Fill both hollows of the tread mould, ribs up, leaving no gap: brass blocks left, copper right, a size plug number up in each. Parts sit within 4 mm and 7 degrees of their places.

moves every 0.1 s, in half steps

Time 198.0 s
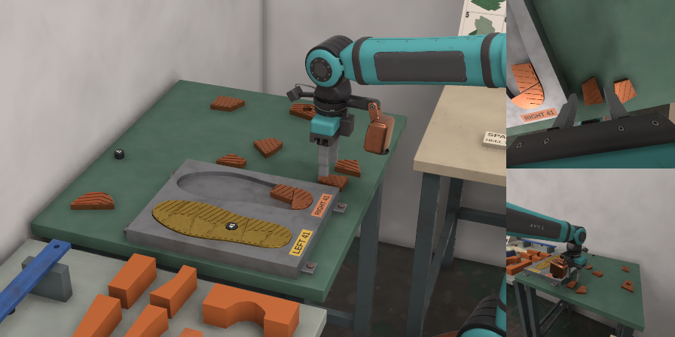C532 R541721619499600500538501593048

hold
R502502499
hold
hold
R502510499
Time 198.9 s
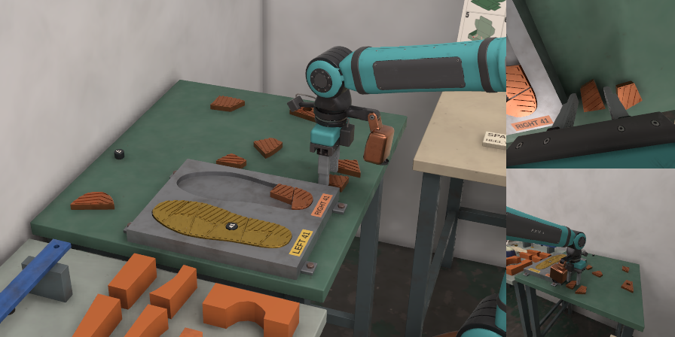C532 R542727619499600500538500593048

R501506497500500500460
R501500497500500500460
R502498499500500500464
hold
R502496499502498499500
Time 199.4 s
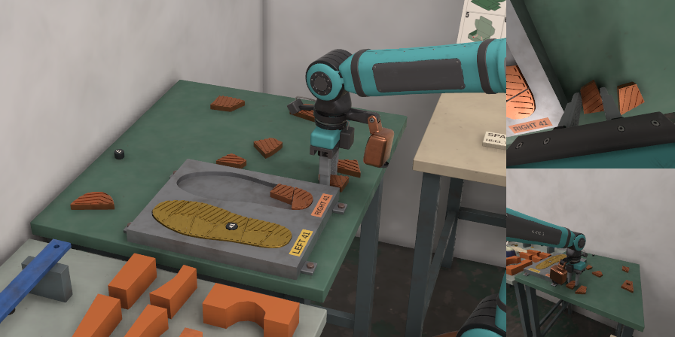C532 R542727618499600500538500593035

R499482498500494500500
R496464495500486500500
R490448488500466500500
R484438482500442500500
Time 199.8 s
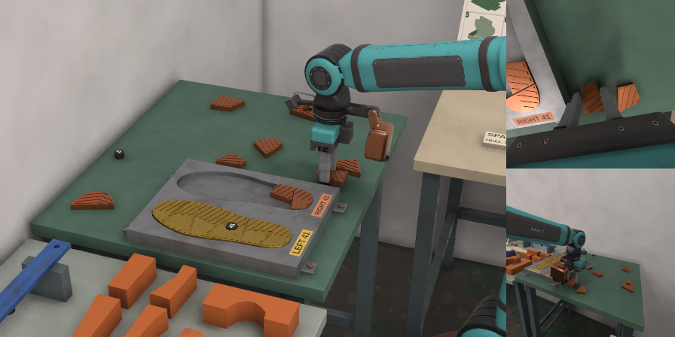C532 R541723618500600500531500595035

R477440474500414500500
R469444468500394500500
R465456463500382500500
R465464461500378500500
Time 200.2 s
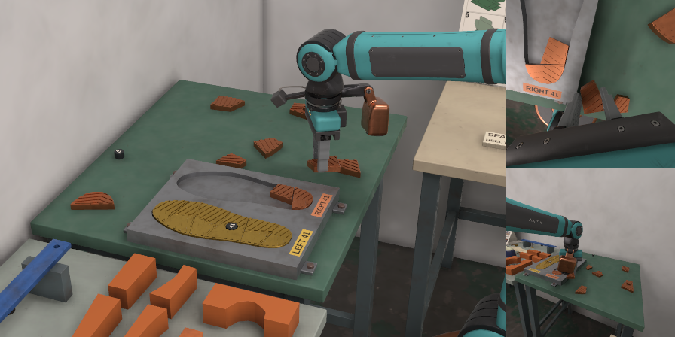C532 R536715613500600500477500597035

R464472459500376500500
R464476459500376500500
R464482459500374500500
R465486461500374500500
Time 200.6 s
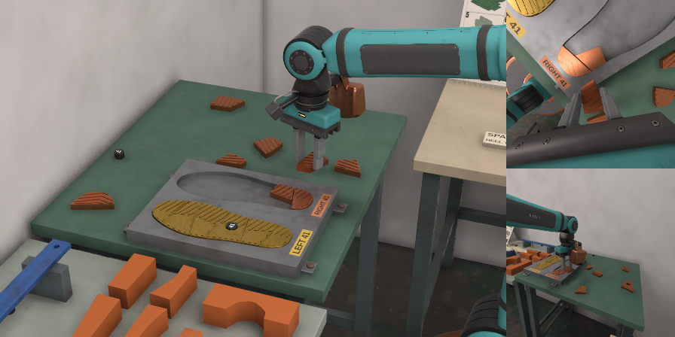C532 R530711607501600500419500559035

R463488461501374502500
R463490461499374503500
R465494461499374503500
R465496461498374501500
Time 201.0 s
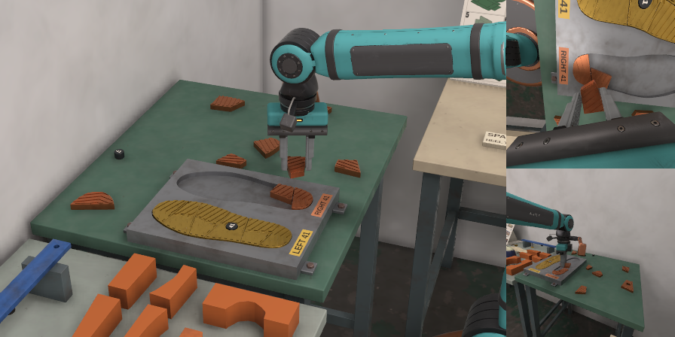C532 R525710601500600500400500499035

R465500461500376500500
R465504461500378500500
R468510464501388502500
R474516470499406503500
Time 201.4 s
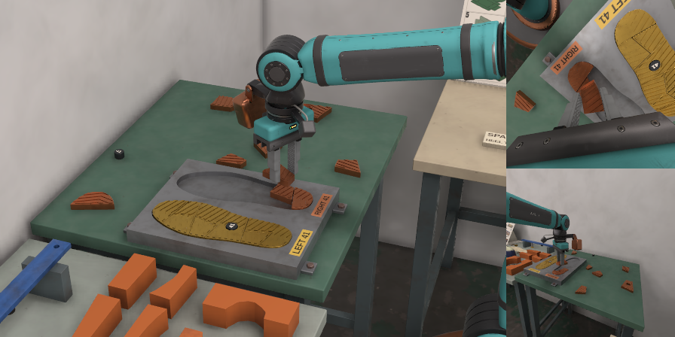C532 R518711594501600500430501429035

R483526478498434501500
R490534488498462501500
R496534495
R501526497501494502500
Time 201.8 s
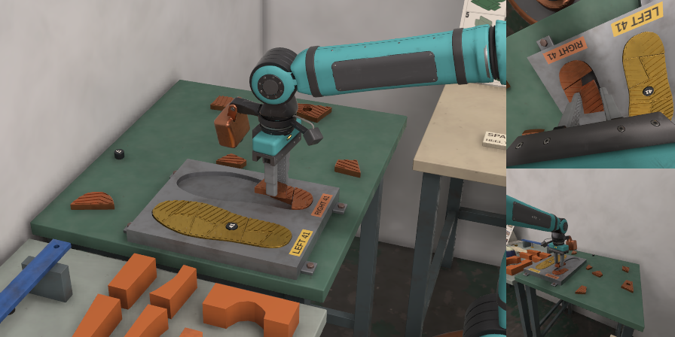C532 R515715591500600500454500411035

R502514499
hold
hold
hold
hold
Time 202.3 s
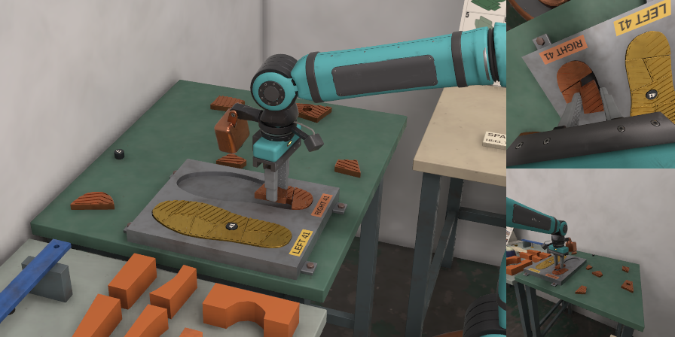C532 R515718591500600500455500411035

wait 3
R502498499
R501502497
R501506497
R500508500
R500510500
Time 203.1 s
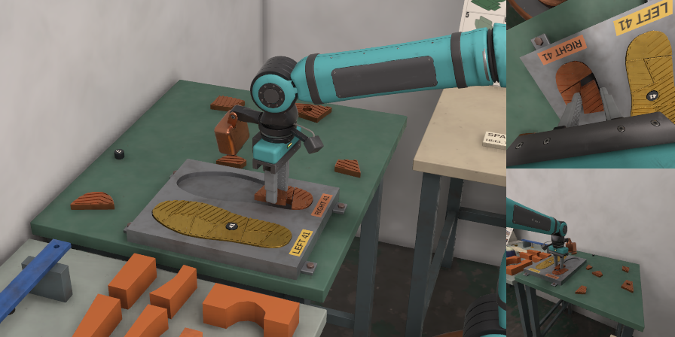C532 R515719591500600500455500411035

R504508499
R507506496
R511502495
R511500495
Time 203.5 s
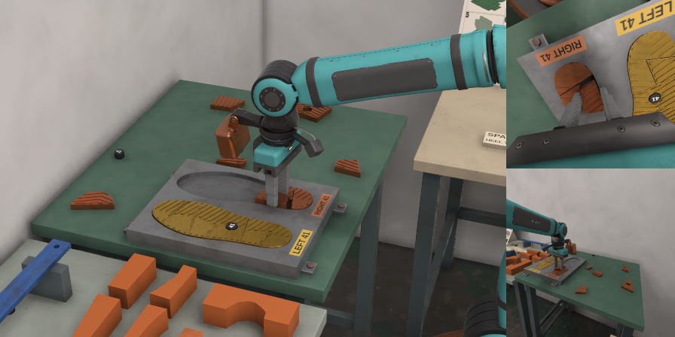C532 R516721591500600500455500411035

R513498494
R513498494
hold
R508496498
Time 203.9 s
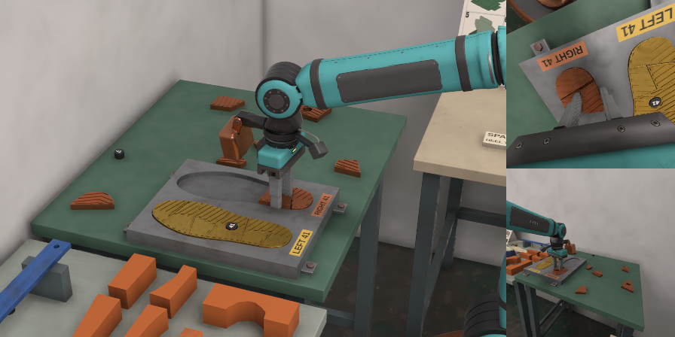C532 R517721590500600500455500411035

R504496499
hold
hold
R502498499500500500510
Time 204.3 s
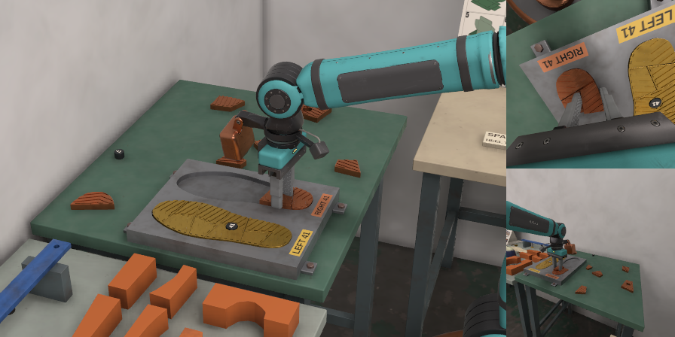C532 R518721590500600500455500411035

R502498499500500500507
hold
hold
R502496499
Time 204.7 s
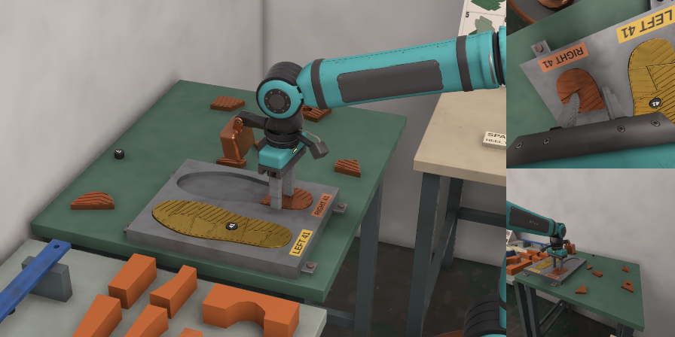C532 R518721590500600500455500411042

R502490499
R503482501
R503476510500506500500
R505472524500512500500
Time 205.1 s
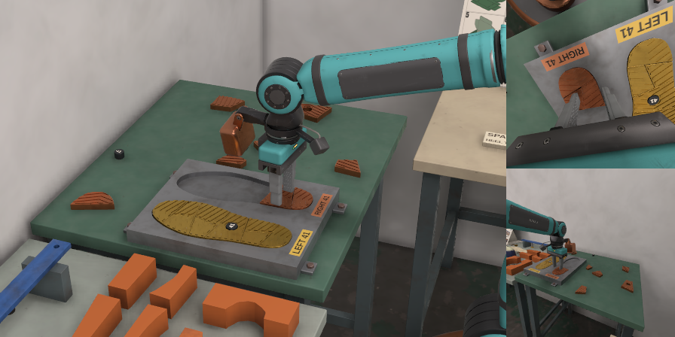C532 R518719590500600500454500411042

R509474550500522500500
R513476576500532500540
R518478605500546500540
R521480628500556500540
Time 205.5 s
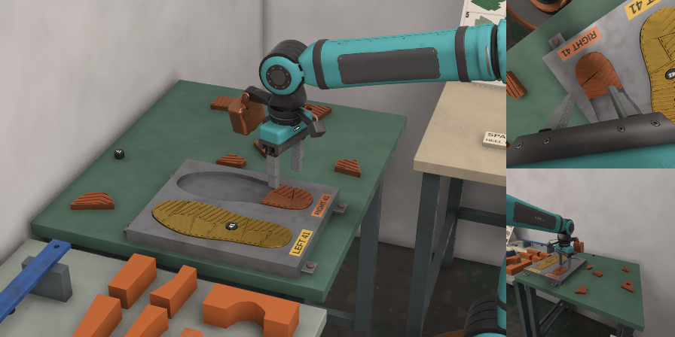C532 R520715603500600499437499422076

R523486642502562499529
R522490646502562499500
R525492647502564499500
R525494647502564499500
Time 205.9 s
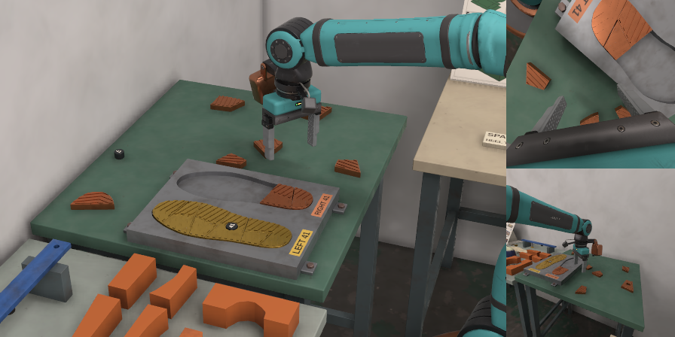C532 R523713627499600499414499449094

R525496647501564497500
R525500647501564497500
R525502647502564499500
R525502647502564499500
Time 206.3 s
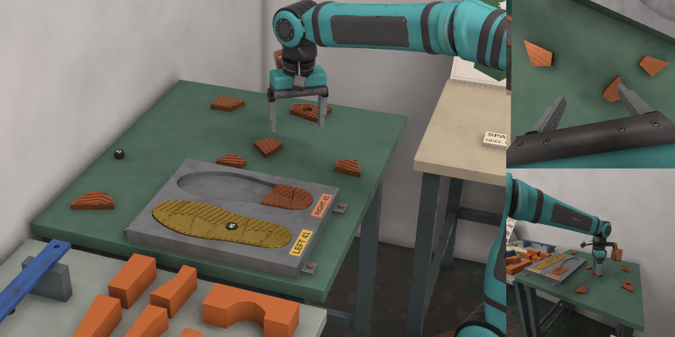C532 R527714651499600499401499483094

R525504647502564499500
R523504648502564499500
R523510648501564497500
R524512643501562497500
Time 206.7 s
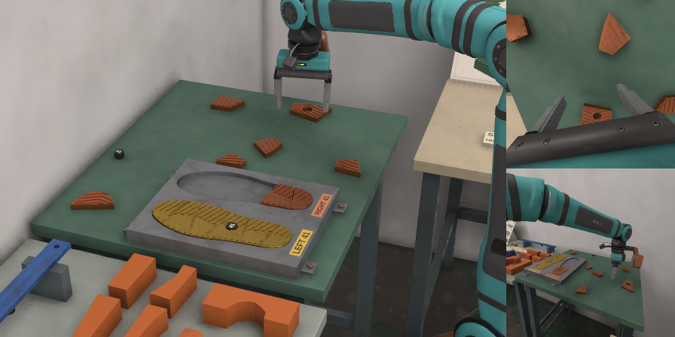C532 R530715675499600499402500519094

R521516629501556497500
R519518609504548499500
R512526574504532499500
R506532540502518499500
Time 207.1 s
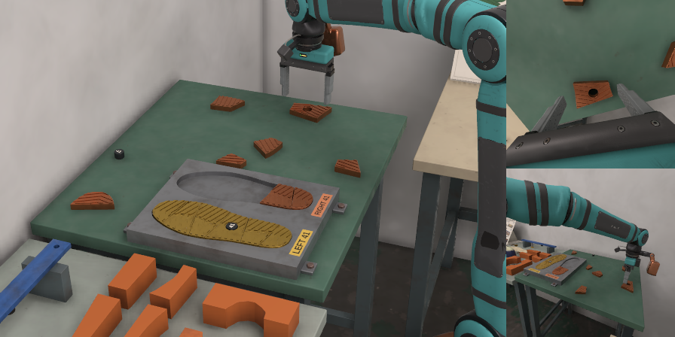C532 R533718692500600500410500543094

R503532516
R501524504
R500514500
hold
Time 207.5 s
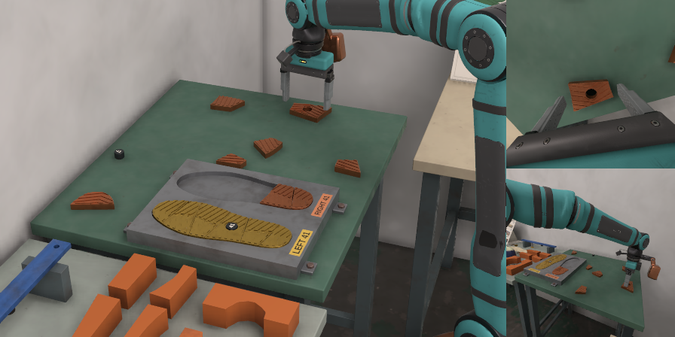C532 R533723693500600499411500545094

hold
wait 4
R501496496
R500496494
hold
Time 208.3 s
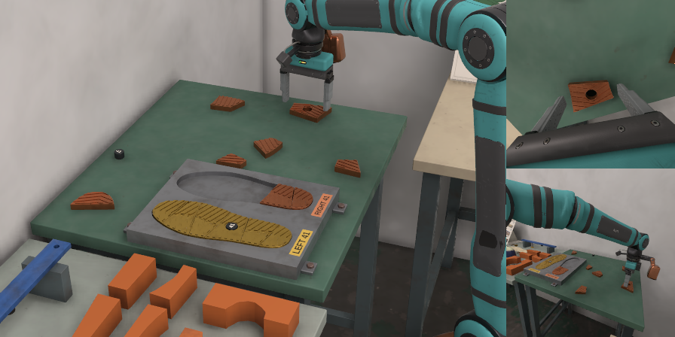C532 R533723693500600500411500545094

hold
hold
R501510497
R501520497
R501526497
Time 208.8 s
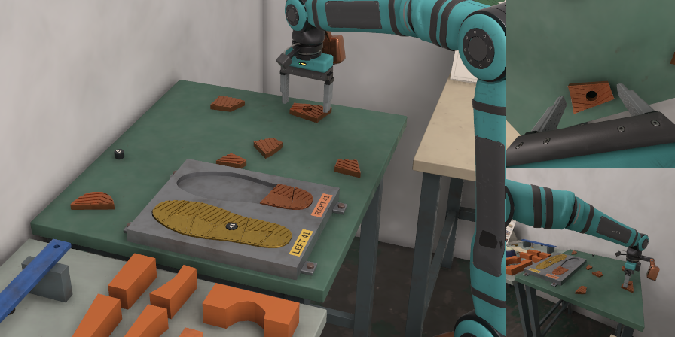C532 R533724693500600500411500545094

R501522497
R501512497
R501506497502502499460
R501500497502502499460
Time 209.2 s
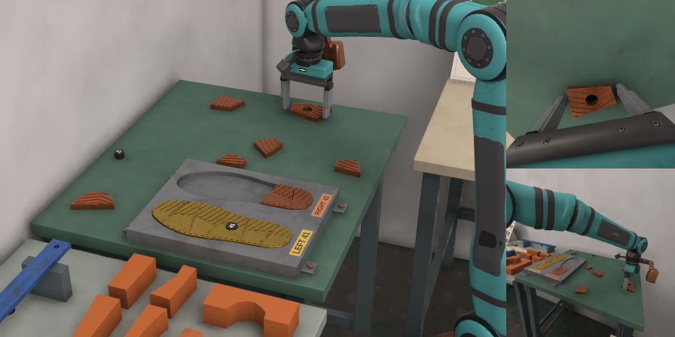C532 R533727693500600500411500545082

R501498497500500500460
R501498497500500500490
R501496496500500500490
R499482490500496500490
R496468480500490500500
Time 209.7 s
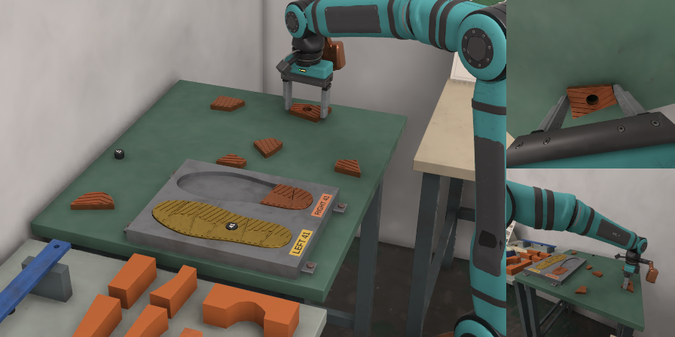C532 R533727693500600500411500545081

R486452456500478500500
R478444429501464502500
R468442397501448502500
R462448371500436500500
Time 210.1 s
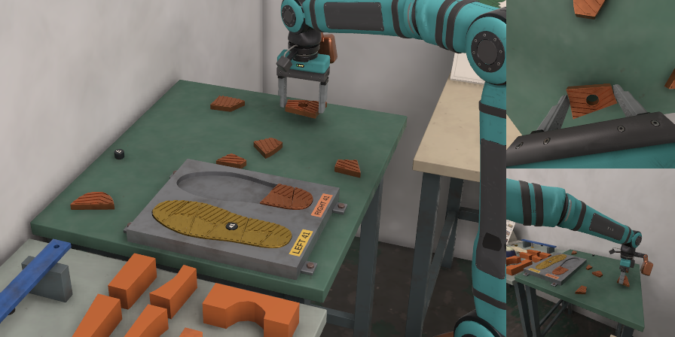C532 R530720683500600500404500529081

R457456356500428500500
R454464351500424500500
R453470349500422500500
R455474349500422500500
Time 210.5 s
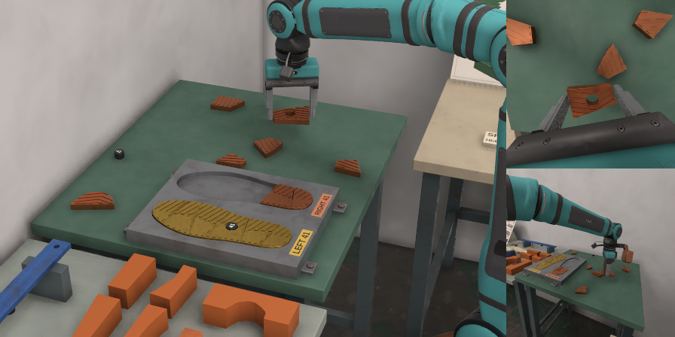C532 R523714660500600500401501487081

R455478349500422500500
R455482349498422501500
R452486347498422501500
R452488347498422501500
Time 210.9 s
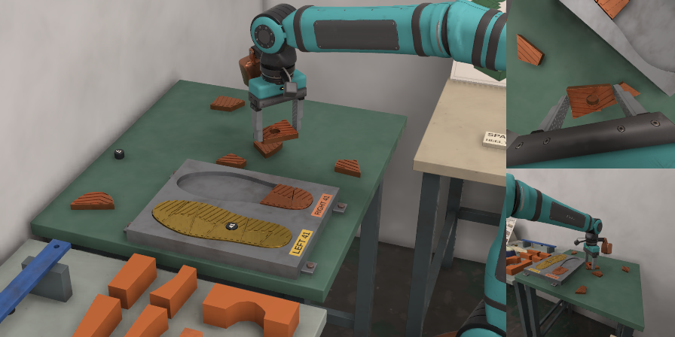C532 R515712635501600500416501446081

R454492347499422503500
R456496350499422503500
R460502364498430501500
R464508385498440501500
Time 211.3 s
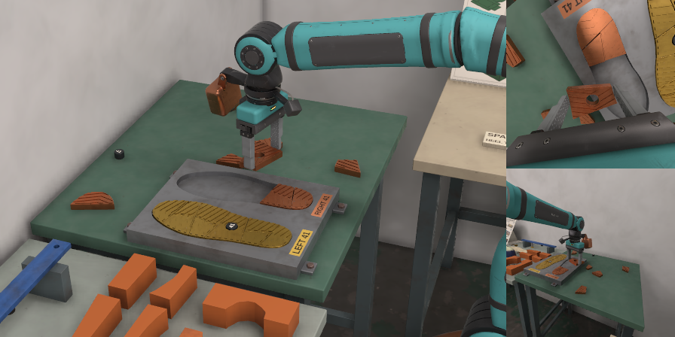C532 R508712611500600501447501415081

R476518422498460501500
R486528454498476501500
R495530478
R498524492
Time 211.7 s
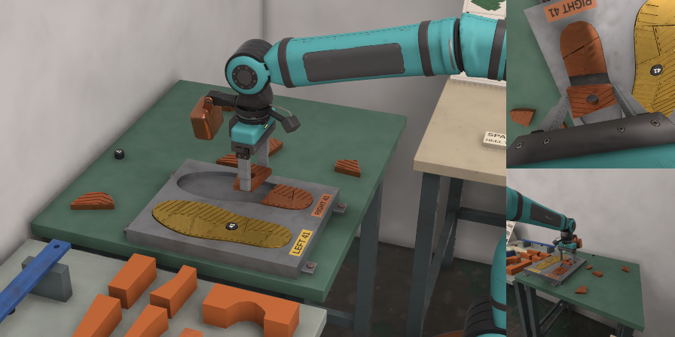C532 R504716601500600500464500407081

R501512497
hold
R502498499
hold
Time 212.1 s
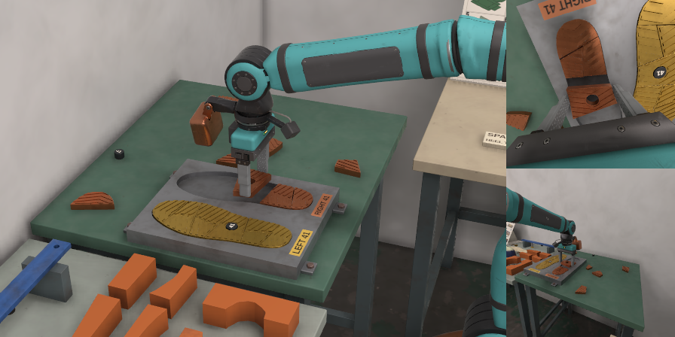C532 R504718600500600500464500407081

hold
hold
hold
R503496501
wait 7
R504498501501500502500
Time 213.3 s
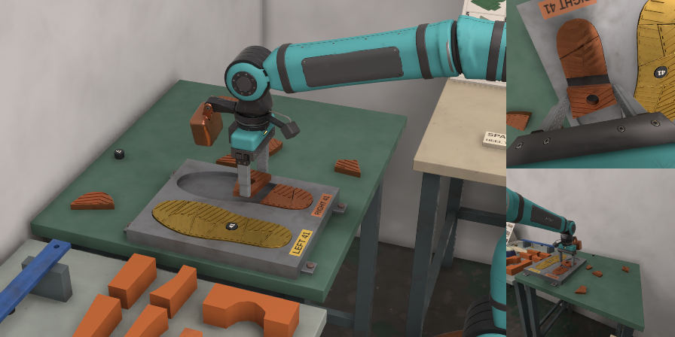C532 R504718601500600500464500407081

R504500501
R504504499
R502506499
R502510499
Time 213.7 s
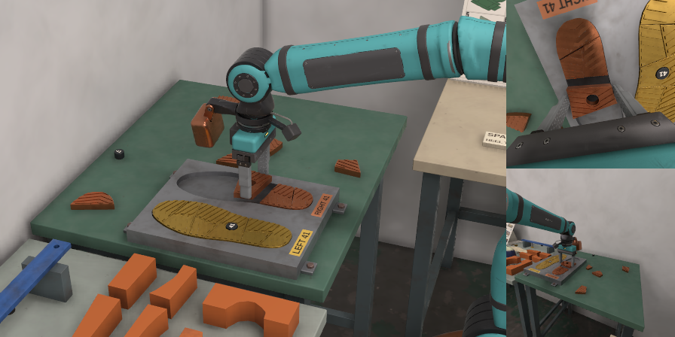C532 R504719601500600500464500407081

R504508499
R508506498
R511502496
R513502496
